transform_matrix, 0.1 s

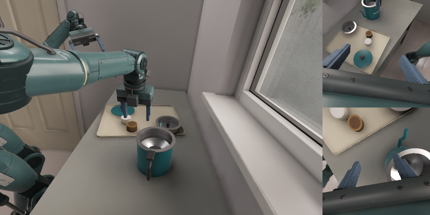R 420 -406 897, 18 13 -97, 61 -79 1, 72. L 446 -10 1048, -6 -77 -64, -91 30 -27, 110. Base. Camera 102 -804 1200, 66 59 -46, 70 -71 9
right matrix: 0.773 0.607 0.183 0.420 0.594 -0.794 0.129 -0.406 0.223 0.009 -0.975 0.897; gripper: 0.072
left matrix: -0.399 -0.915 -0.063 0.446 -0.567 0.300 -0.767 -0.010 0.721 -0.270 -0.638 1.048; gripper: 0.110
base: 0.000 0.000 0.000

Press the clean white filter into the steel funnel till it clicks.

right matrix: 0.778 0.615 0.128 0.440 0.609 -0.789 0.087 -0.359 0.154 0.011 -0.988 0.887
left matrix: -0.399 -0.915 -0.064 0.446 -0.566 0.300 -0.768 -0.010 0.722 -0.270 -0.637 1.048
